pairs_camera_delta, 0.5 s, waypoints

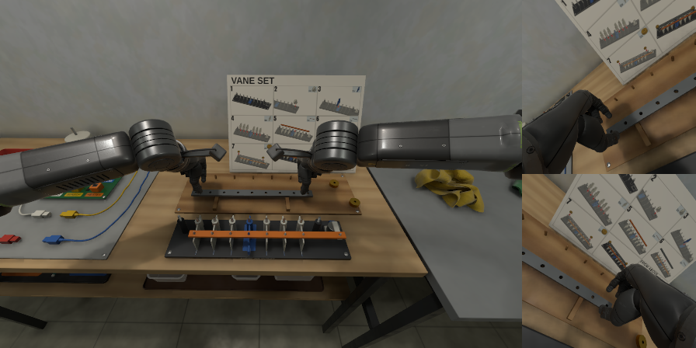R 113 29 548, 0 75 67, 1 -67 75, 16, tips 15 25 124, 15 69 125, 6 43 74, -10 40 66, -21 39 59. L -166 27 551, 0 74 67, -1 67 -74, 16, tips 15 -25 124, 15 -69 126, 6 -44 74, -10 -40 66, -21 -39 60. Base. Head 0 32. Camera 1265, 0 -74 -67

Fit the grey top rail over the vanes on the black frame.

R: position x=+2 y=+19 z=+15 rotation rx=+0.4 ry=+0.0 rz=+0.0 grip=+1 thumb thumb_x=+0 thumb_y=+0 thumb_z=+0 index index_x=+0 index_y=+0 index_z=+0 middle middle_x=+0 middle_y=+0 middle_z=+0 ring ring_x=+0 ring_y=+0 ring_z=+0 little little_x=+0 little_y=+0 little_z=+0 | L: position x=+0 y=+19 z=+16 grip=+1 thumb thumb_x=+0 thumb_y=+0 thumb_z=+0 index index_x=+0 index_y=+2 index_z=-1 middle middle_x=+0 middle_y=+1 middle_z=+0 ring ring_x=+0 ring_y=+0 ring_z=+0 little little_x=+0 little_y=+0 little_z=+0 | base forward=+0 left=+0 turn_left=+0.0
